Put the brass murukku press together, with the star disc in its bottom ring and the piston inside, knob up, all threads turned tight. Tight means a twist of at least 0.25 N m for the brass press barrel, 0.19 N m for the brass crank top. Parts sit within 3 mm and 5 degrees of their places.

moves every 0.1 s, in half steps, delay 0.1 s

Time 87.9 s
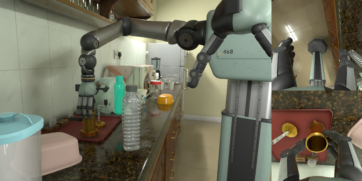C509 R450557471499600501499501400050t500466645i523524646m500533646r477524646e489452525 L545505339500600500421500562126t500576645i523426647m500426647r477426647e619418355

R503492503500388500500
R504492501500388500500e498482487
R504492501499388501500e500482489
R504494501499388501500e500472480
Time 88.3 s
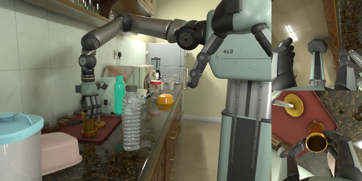C509 R450557471499600500581500442050t500465645i523524646m500533646r477524646e489446523 L545505340500600500421500562126t500576645i523426647m500426647r477426647e619418355

R504492501500390500500
R503492500500388500500
R503492500499388501500
R503492503499390501500
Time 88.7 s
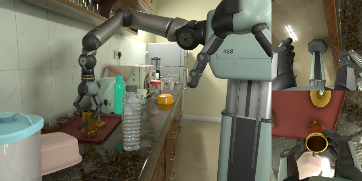C509 R450557471500600499599500513050t500465645i523524646m500533646r477524646e489441519 L545505340500600500421500562126t500576645i523426647m500426647r477426647e619418355

R503492503500392500500
R504494501500388500500
R503494500500386500500
R503492500500390500500
